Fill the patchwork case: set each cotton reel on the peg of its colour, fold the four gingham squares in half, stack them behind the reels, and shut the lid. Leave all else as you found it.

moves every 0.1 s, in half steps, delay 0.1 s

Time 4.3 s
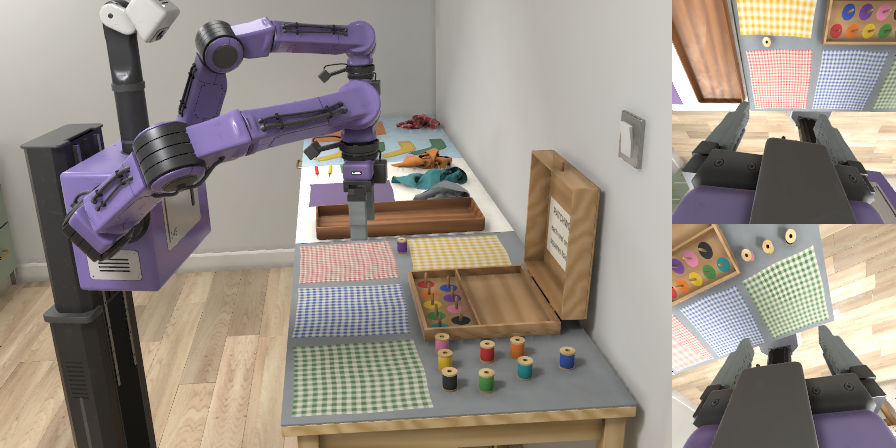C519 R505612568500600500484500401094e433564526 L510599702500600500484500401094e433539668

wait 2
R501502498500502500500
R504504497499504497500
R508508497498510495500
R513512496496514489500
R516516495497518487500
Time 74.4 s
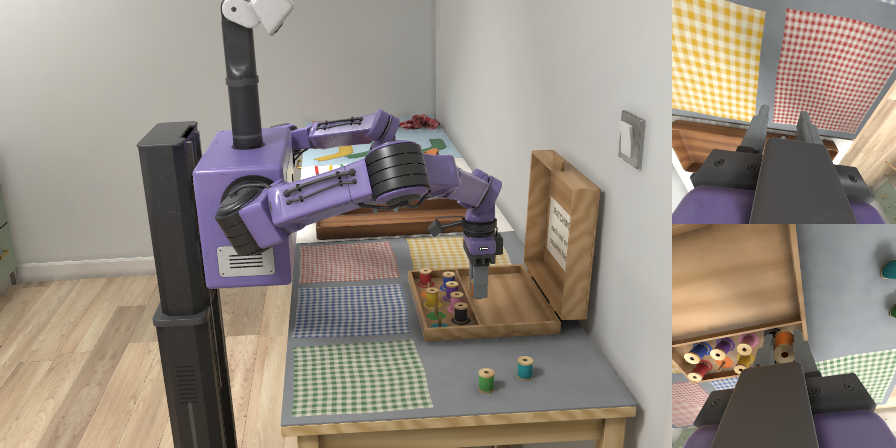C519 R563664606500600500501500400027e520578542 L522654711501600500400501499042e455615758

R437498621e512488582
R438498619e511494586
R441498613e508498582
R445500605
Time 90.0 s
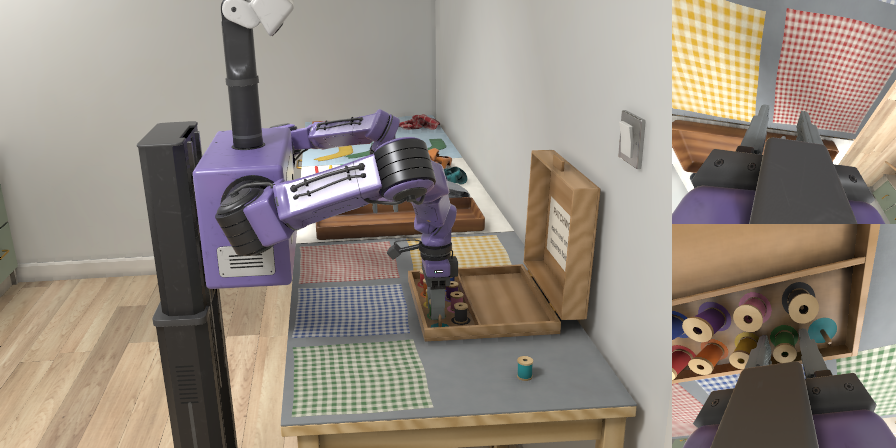C519 R543681618500600500501500400042e523580551 L522654711501600500400501499042e455615758

R500460500
R502444496e487474482
R510430480e480472468
R522428462
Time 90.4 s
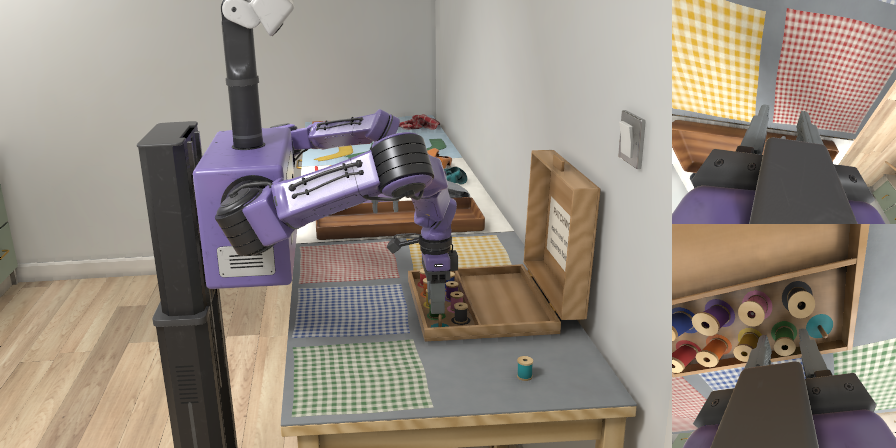C519 R544675617500600500501500400042e521577548 L522654711501600500400501499042e455615758

R539446432
R550470409
R559490391e475514420
R564500382499500502500e475524420
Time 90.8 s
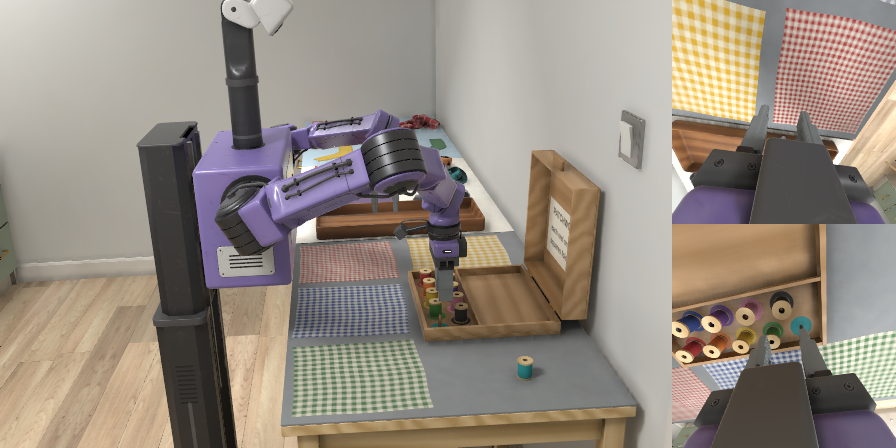C519 R548668610500600500501500400042e518574541 L522654711501600500400501499042e455616758

R565502380e475528425
R565504380e473526433
R565504380e474526440
R565502380e476528445
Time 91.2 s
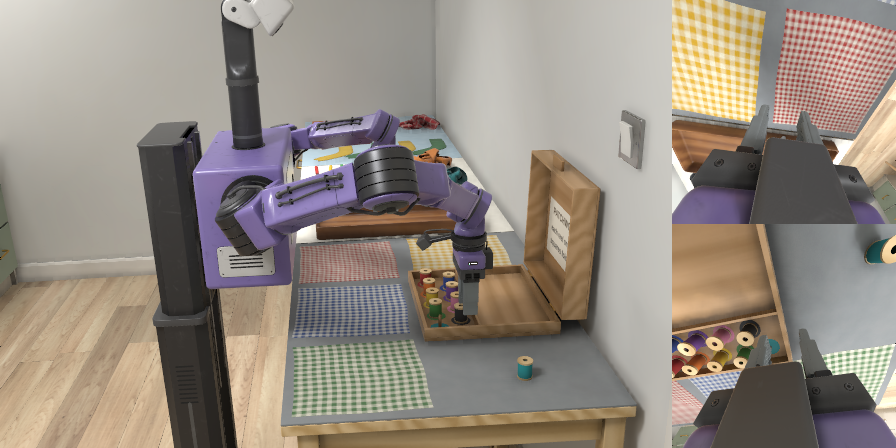C519 R558667592500600500501500400042e514578529 L522654711501600500400501499042e455616758

R565502380
R564502382
R563504384
R558506393
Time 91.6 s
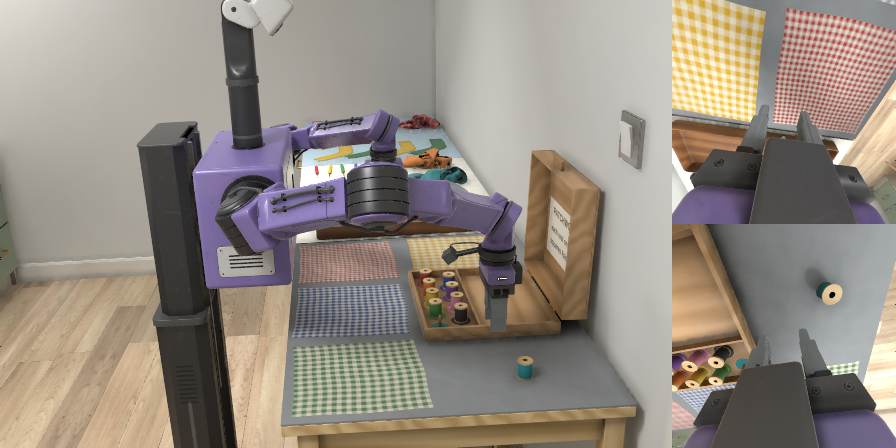C519 R569668572499600500502500400042e510583520 L522653711501600500400501499042e455615758

R549524412
R536544433e504534491
R521560459e509538496
R511566479
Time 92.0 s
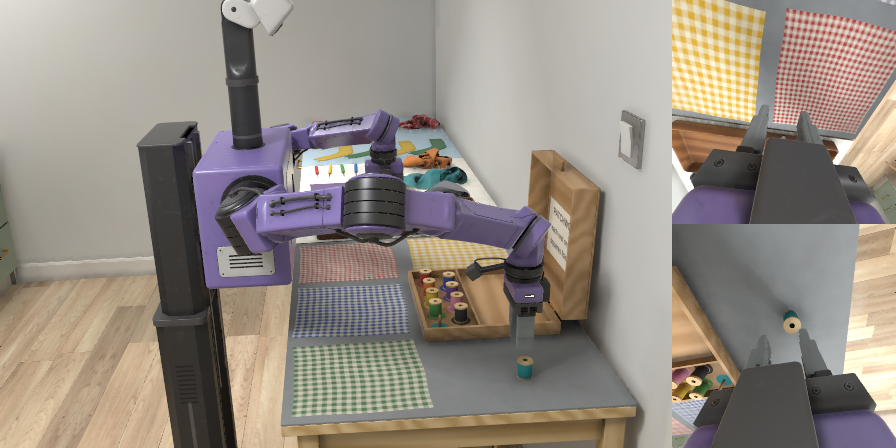C519 R577672558499600500501500400042e510588518 L522654711501600500400501499042e455615758

R504560493
R500552500
R499540502
R500528500
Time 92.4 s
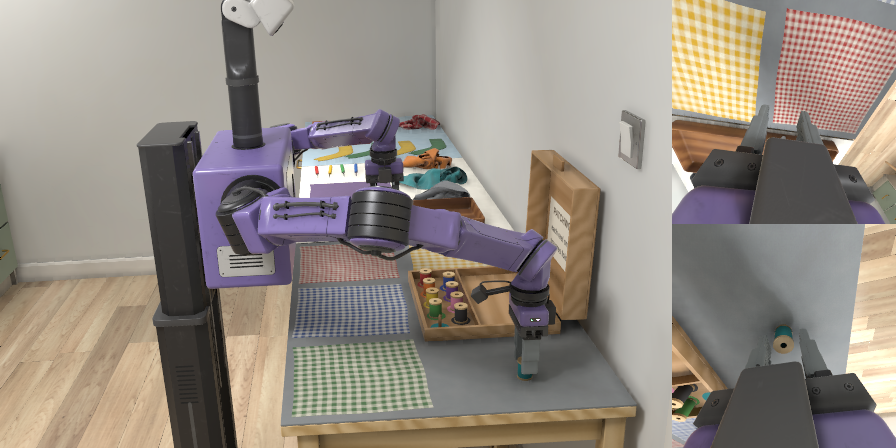C519 R577680557499600500501500400042e511591519 L522654711501600500400501499042e455615758

R500518500
hold
hold
hold
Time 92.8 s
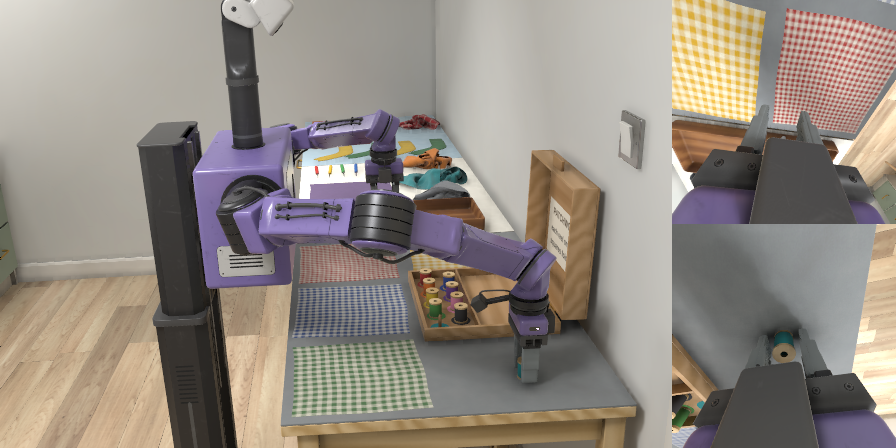C519 R578684557500600500501500400042e512592520 L522654711501600500400501499042e455615758

hold
R500500500500500500481
hold
hold
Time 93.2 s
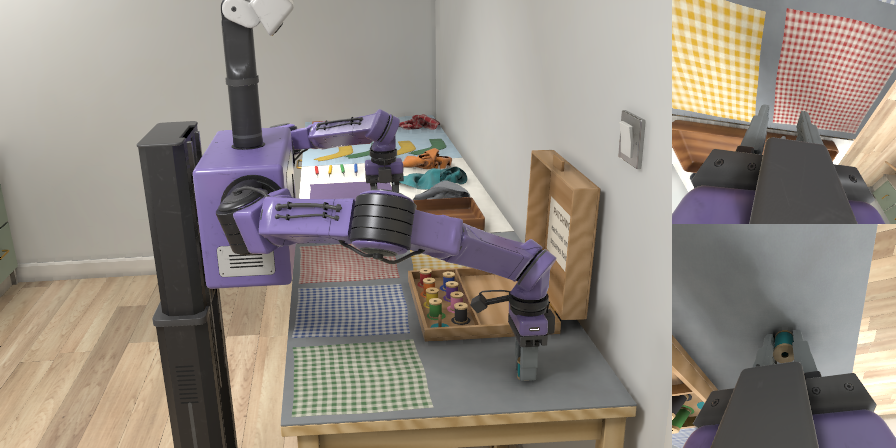C519 R578684557500600500501500400027e512592520 L522654711501600500400501499042e455615758

hold
R500500500500500500495
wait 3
R500490500
R500480500
R500462500
R498446499
R498426499e483472489
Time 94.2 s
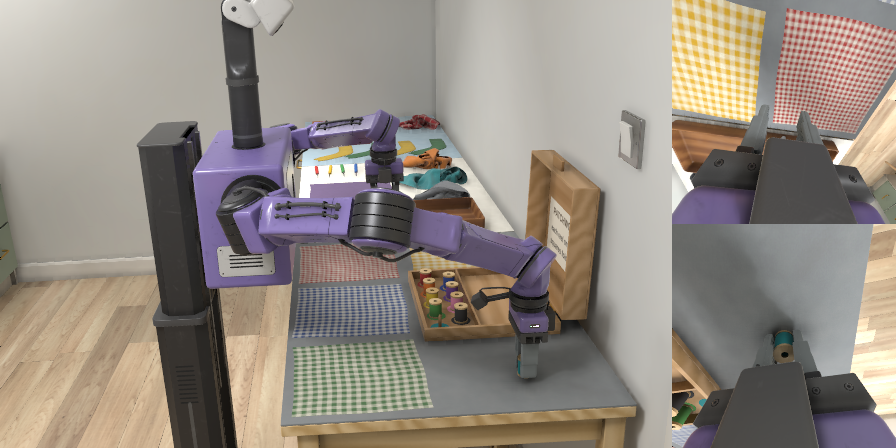C519 R578681557500600500501500400027e511590519 L522654711501600500400501499042e455615758

R496412503e481470488
R483416525
R465430547
R449456571
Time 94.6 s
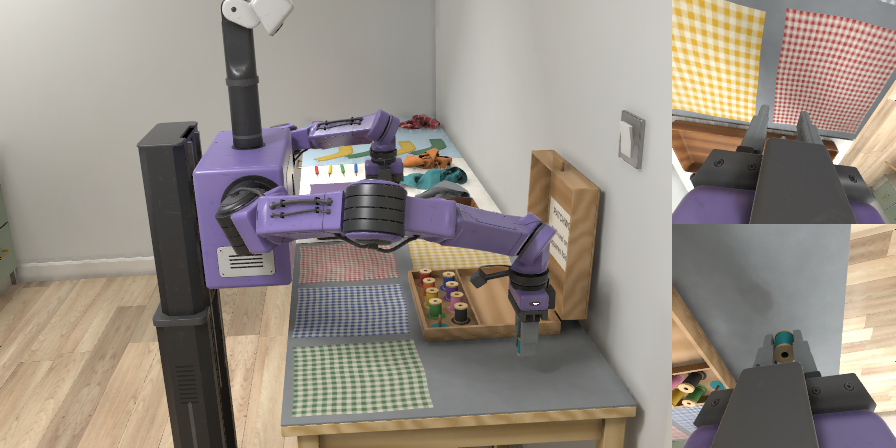C519 R577670557500600500501500400027e509586518 L522654711501600500400501499042e455615758

R437478585
R433492594e502476514
R431498597
R428500598
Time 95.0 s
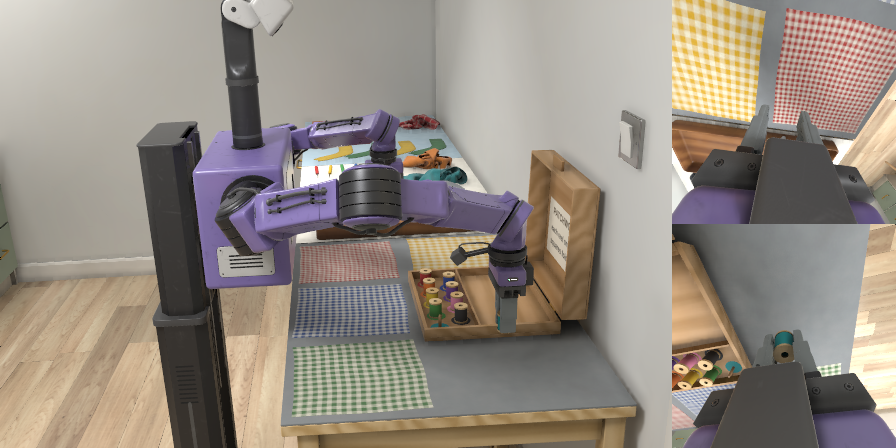C519 R567664571500600499501499400027e508580520 L522654711501600500400501499042e455615758

R428498598
R428498598e516478535
R428500598
R434500592
